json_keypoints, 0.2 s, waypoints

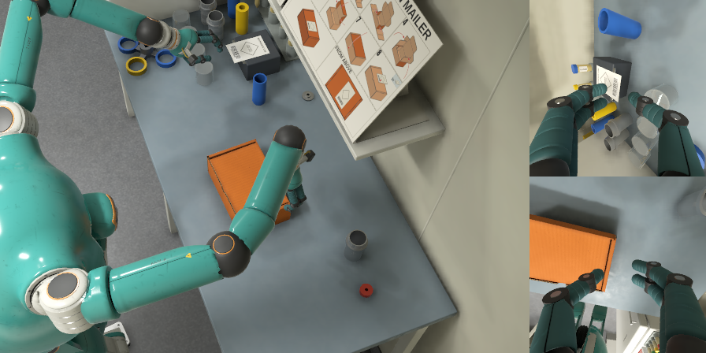R 589 -108 167, 0 -1 -100, 26 -97 1, 39, tips 0 -28 145, 12 28 147, -12 28 147. L 620 414 148, 74 0 -67, -67 -1 -74, 29, tips 0 23 145, 12 -23 146, -12 -23 147. Base. Camera 117 -855 1662, 26 46 -85, 90 -43 4
{"right": {"points": [589.9, -106.7, 287.1, 581.8, -79.5, 166.9, 597.2, -136.4, 167.4], "thumb": [0.0, -28.3, 145.1], "index": [11.5, 27.7, 146.5], "middle": [-11.5, 27.7, 146.7]}, "left": {"points": [530.7, 414.7, 228.5, 603.6, 414.2, 130.1, 636.4, 414.6, 166.6], "thumb": [0.0, 23.5, 145.4], "index": [11.5, -22.7, 146.3], "middle": [-11.5, -22.7, 146.6]}, "base": [0.0, 0.0, 0.000]}

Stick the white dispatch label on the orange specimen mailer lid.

{"right": {"points": [590.1, -106.6, 287.1, 581.8, -79.1, 166.8, 597.3, -136.6, 167.3], "thumb": [0.0, -28.6, 145.2], "index": [11.5, 28.1, 146.6], "middle": [-11.5, 28.0, 146.8]}, "left": {"points": [557.3, 438.5, 211.3, 631.1, 439.9, 113.6, 663.6, 441.2, 150.5], "thumb": [0.0, 23.7, 145.4], "index": [11.5, -23.5, 146.3], "middle": [-11.5, -22.4, 145.9]}, "base": [-0.1, 0.0, 0.000]}
